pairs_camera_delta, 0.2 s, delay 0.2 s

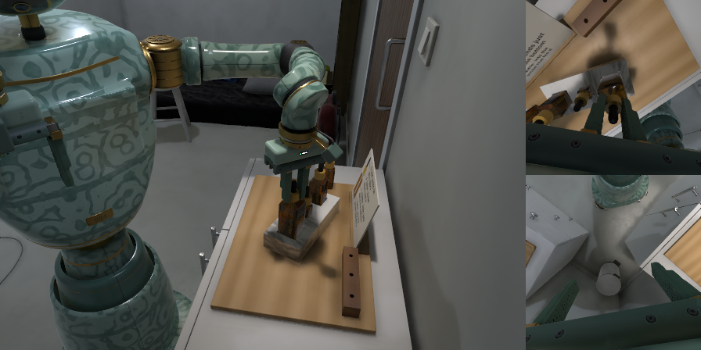R -314 24 473, 0 83 56, 76 -37 54, 110. L 61 37 742, -1 83 56, -90 24 -37, 23. Base. Camera 600, 0 -83 -56

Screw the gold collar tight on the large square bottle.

R: position x=+0 y=+0 z=+0 | L: position x=+0 y=+0 z=+0 rotation rx=+0.0 ry=+23.9 rz=+15.6 grip=-23 | base forward=+0 left=+0 turn_left=+0.0
